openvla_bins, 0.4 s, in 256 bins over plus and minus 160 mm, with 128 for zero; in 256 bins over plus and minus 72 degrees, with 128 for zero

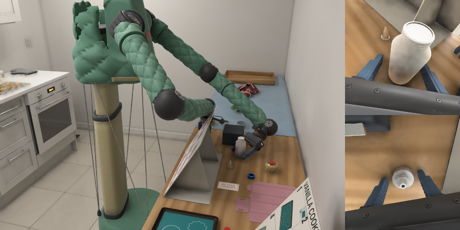R 187 148 1657, 2 93 37, -9 37 -92, 64. L 339 193 1518, -78 61 -14, -42 -33 84, 80. Base. Camera 774, -2 -93 -37

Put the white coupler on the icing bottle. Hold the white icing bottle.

128 128 128 128 128 128 82 128 128 128 128 128 127 100 128 128 128
